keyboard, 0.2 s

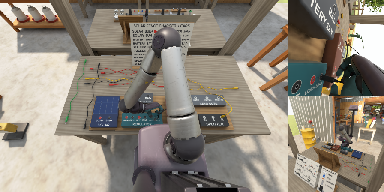R 98 704 234, 60 62 -50, 64 0 77, 10, tips 18 29 106, 17 65 108, 6 43 74, -10 40 67, -22 40 58. Base. Head 0 62. Camera 1642, 0 88 47, 100 0 0

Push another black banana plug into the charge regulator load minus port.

> x1
